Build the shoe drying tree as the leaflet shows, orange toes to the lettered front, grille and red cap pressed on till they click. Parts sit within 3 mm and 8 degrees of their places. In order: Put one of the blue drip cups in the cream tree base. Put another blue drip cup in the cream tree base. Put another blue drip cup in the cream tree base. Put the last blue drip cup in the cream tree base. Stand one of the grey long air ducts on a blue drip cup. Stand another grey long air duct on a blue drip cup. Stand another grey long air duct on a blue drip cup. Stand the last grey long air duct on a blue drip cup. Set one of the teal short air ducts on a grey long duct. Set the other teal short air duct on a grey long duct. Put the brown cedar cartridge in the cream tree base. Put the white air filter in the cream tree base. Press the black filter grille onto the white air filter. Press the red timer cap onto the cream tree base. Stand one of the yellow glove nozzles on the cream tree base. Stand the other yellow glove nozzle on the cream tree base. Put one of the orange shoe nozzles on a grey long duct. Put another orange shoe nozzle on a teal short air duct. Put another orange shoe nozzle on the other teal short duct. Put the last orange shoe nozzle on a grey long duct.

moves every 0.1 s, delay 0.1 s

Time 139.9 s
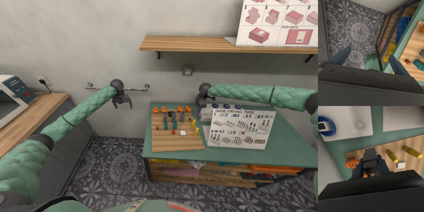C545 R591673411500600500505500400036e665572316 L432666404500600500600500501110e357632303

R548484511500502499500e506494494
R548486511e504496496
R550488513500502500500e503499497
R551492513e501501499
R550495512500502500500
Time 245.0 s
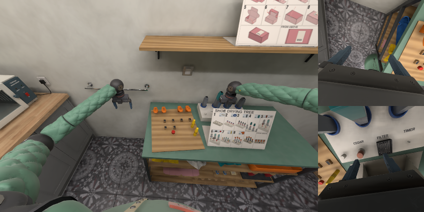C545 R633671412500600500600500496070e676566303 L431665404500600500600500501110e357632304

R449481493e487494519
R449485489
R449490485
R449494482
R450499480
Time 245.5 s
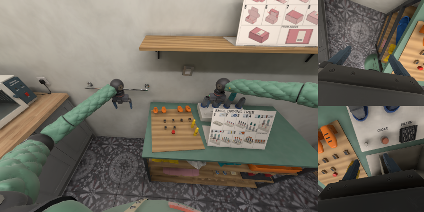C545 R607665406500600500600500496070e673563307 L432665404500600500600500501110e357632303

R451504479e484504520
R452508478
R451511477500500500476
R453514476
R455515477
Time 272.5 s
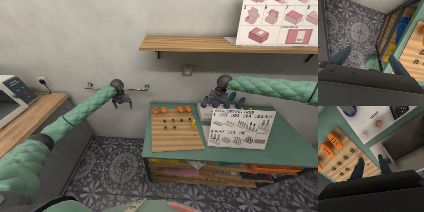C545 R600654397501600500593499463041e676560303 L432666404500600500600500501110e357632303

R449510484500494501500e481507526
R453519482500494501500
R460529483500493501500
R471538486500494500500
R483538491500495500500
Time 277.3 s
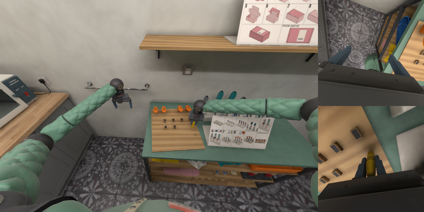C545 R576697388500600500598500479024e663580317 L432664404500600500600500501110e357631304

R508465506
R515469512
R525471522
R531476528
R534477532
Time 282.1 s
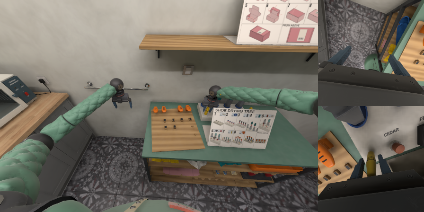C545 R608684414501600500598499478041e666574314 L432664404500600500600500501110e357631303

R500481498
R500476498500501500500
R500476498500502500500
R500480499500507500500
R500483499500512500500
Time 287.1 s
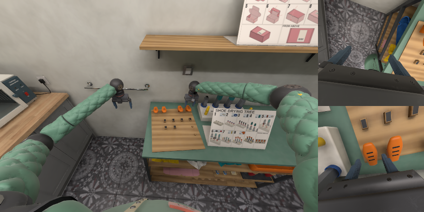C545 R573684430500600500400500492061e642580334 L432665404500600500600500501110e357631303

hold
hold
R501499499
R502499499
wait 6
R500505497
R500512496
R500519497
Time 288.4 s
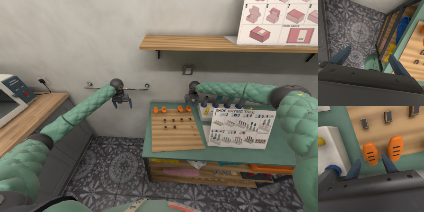C545 R573686430500600500400500492061e642581334 L432665404500600500600500501110e357631303

R500522498
R500518498
R500510499
R501504499
hold
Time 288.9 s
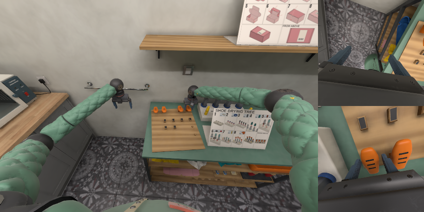C545 R573695430500600500400500492061e639586335 L432665404500600500600500501110e357631303

hold
R500498499500500500475
hold
hold
hold
hold
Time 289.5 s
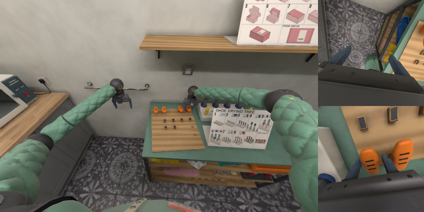C545 R573695430500600500400500492061e639586335 L432665404500600500600500501110e357631303

hold
hold
hold
hold
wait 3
R501484499
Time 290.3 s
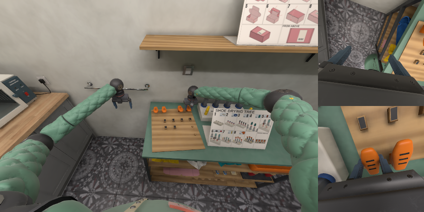C545 R573695430500600500400500492044e639586335 L432665404500600500600500501110e357631303

R502470498e500487503
R511463495
R520465491500501500500
R531465489500502500500
R538465487
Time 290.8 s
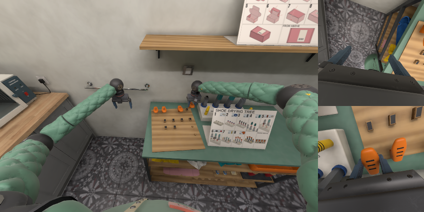C545 R580678427500600500400500494044e649575330 L432664404500600500600500501110e357631303

R542467486500501500500
R543469486500501500500
R542471486499501500500
R544471486499502500500e519488482
R545474486e519489480
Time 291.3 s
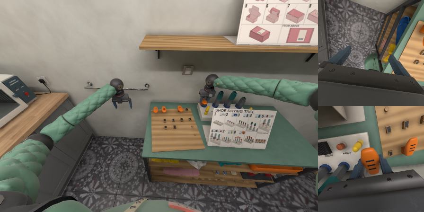C545 R603663421500600500400500496044e665567316 L432664404500600500600500501110e357631303

R546475487500501500500e517491481
R546478487500501500500
R549478488500502500500
R550483489
R550485491500501500500
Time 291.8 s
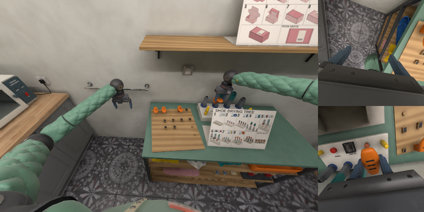C545 R629652415500600500400500498044e677562301 L432665404500600500600500501110e357631304

R550488492
R550491493500502499500e506498491
R552493496e503498495
R552494499
R553496502500501500500
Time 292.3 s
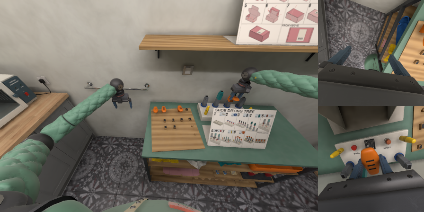C545 R657648413500600500400500500044e683561292 L431665404500600500600500501110e357631304

R550499506500502500500
R549498513
R547498519500501499500
R543497524
R539498526501501499500
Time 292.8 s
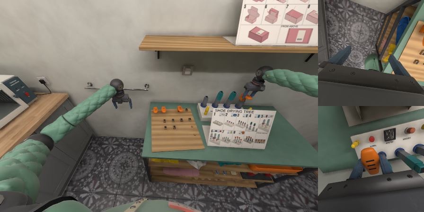C545 R683649422499600499400499503044e679564298 L431665404500600500600500501110e356631304

R530501524
R521505519
R512506512
R504506505
hold
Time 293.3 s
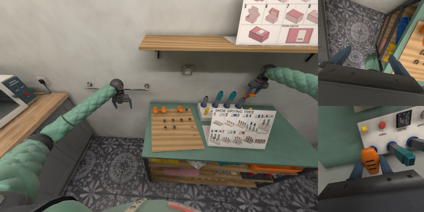C545 R694652431500600500400500503044e672568307 L431665404500600500600500501110e356631303

hold
hold
hold
hold
hold
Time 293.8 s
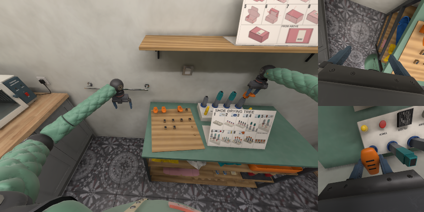C545 R694653431500600500400500503044e672568308 L431665404500600500600500501110e356631303

hold
R499498498500501500500
hold
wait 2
R498499499499499500500
R498500499499499501500
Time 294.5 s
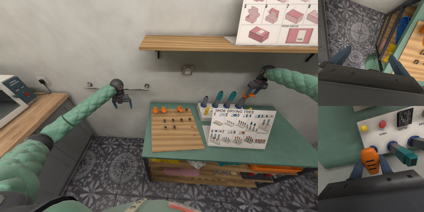C545 R694653431500600500400500504044e671568308 L431665404500600500600500501110e356631303

R498502499499500501500
R499503499
R498503499
R499503498
R499505498
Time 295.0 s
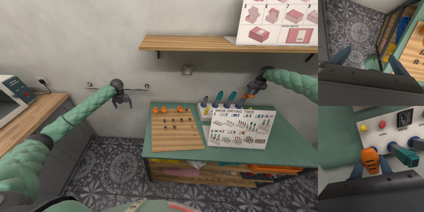C545 R694655431499600498400499504044e670569310 L431665404500600500600500501110e356631303

R498498498
R499498499
hold
R499498498
hold
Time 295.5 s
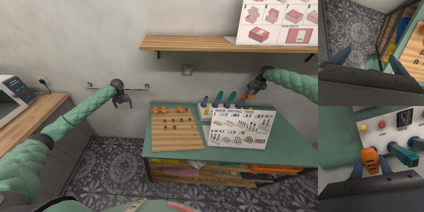C545 R694655432498600498400498504044e670569310 L431665404500600500600500501110e357631303

hold
hold
hold
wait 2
R499496499499500500500
R499497499
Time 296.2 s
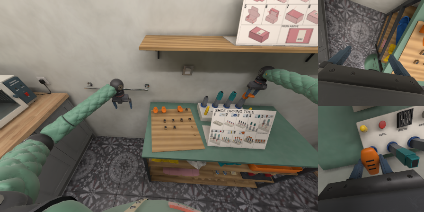C545 R694655431498600498400498504044e670569310 L431665404500600500600500501110e356631303

R498500499
R498503498
R498505498
R498498498
R499498499
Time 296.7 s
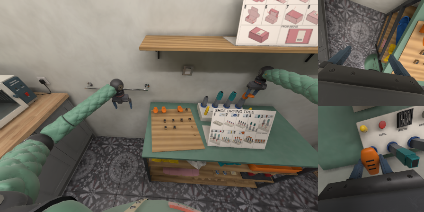C545 R694655432499600498400499504044e670570311 L432665404500600500600500501110e357631304

hold
hold
hold
hold
hold
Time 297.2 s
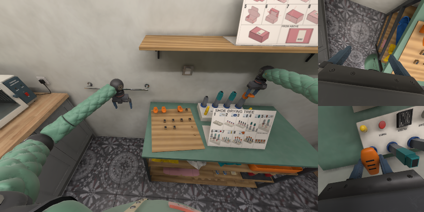C545 R694655432498600497400498504044e669570311 L431665404500600500600500501110e356631303

R499499498
R499500498
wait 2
R499501499
hold
R499501498
R499501497
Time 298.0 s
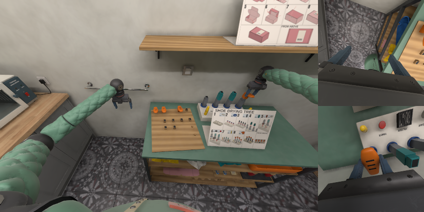C545 R694655432498600497400498504044e670570311 L432665404500600500600500501110e357631304

R498501497
R498501499
hold
hold
R499501500
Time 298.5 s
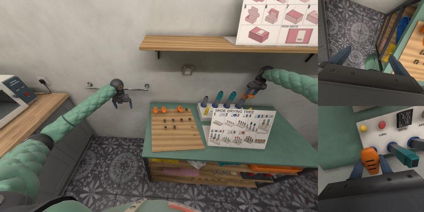C545 R694655432498600497400499504044e669570311 L432665404500600500600500501110e357631304

hold
R500501499
R500501498
R500501497
R501501497
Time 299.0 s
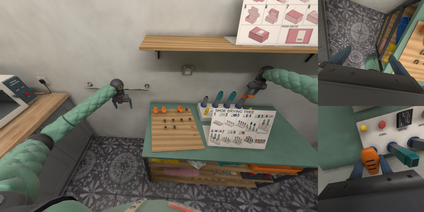C545 R694655432498600497400498504044e669570311 L432665404500600500600500501110e357631304

R500500497
R499500496500501499500
R499501496
hold
R498500497
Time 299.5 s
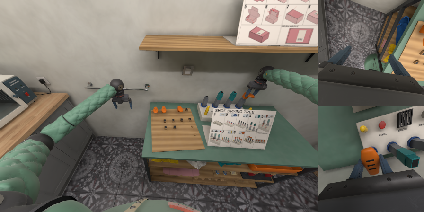C545 R694655431498600498400498504044e670570310 L432665404500600500600500501110e357631304

R498500498
R499501498
hold
R499502498499499500500
hold
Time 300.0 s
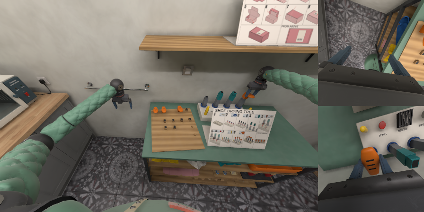C545 R694655431498600498400498504044e670570310 L432665404500600500600500501110e357631304

R498501498
hold
R499501498500500500500
hold
R497501499
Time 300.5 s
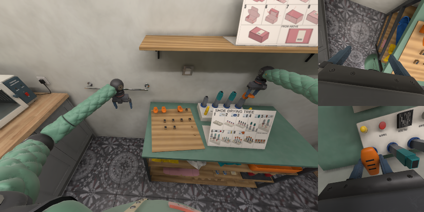C545 R694655431498600498400498504044e670570310 L432665404500600500600500501110e357631304

hold
R497501500
R497501500
R496501501
R497501501
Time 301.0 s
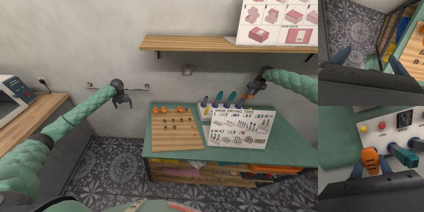C545 R694655432499600497400499504044e669570311 L432665404500600500600500501110e357631304

R498501501
R499501500
R500501499
hold
R501500498
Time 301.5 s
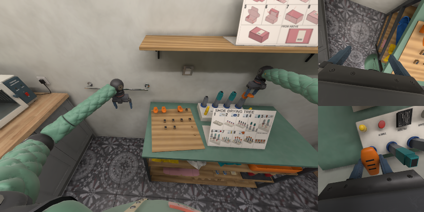C545 R694655432498600497400498503044e669570312 L432665404500600500600500501110e357631304

R502501498
hold
R501501497
R501501497
R502501497
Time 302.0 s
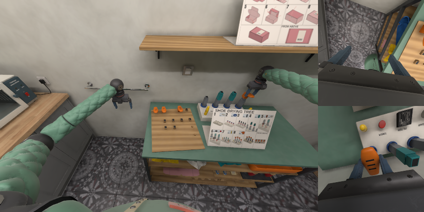C545 R695655432498600498400498503044e669570311 L432665404500600500600500501110e357631304

R502501496
R501501495
hold
hold
hold
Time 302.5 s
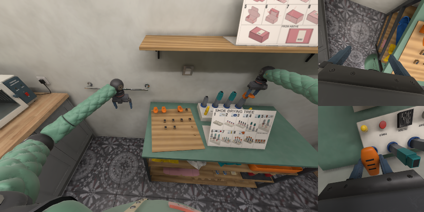C545 R695655431498600498400498503044e670570310 L432665404500600500600500501110e357631304

R499501498
R499502498500499499500
hold
R500501497
R500501498499499499500
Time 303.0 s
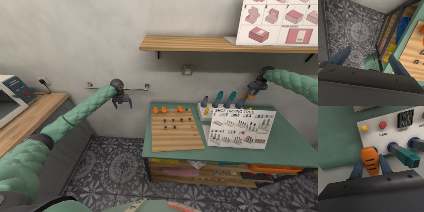C545 R695655431498600498400498502044e670570310 L432665404500600500600500501110e357631304

R499501498
R499502498
hold
R500501497
R499501496
hold
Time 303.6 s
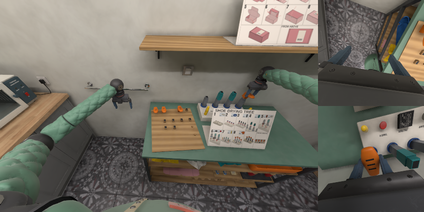C545 R695655431498600498400498501044e670570310 L432665404500600500600500501110e357631304

hold
R499501498
R497501498
hold
R497500498
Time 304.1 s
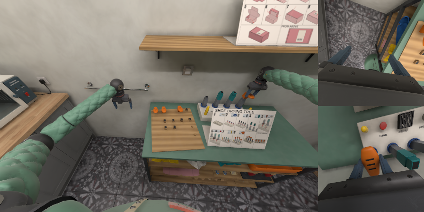C545 R694655431499600498400499501044e670570310 L432665404500600500600500501110e357631304

R496501498
R496501499
R497501500
R496501501
R496500500
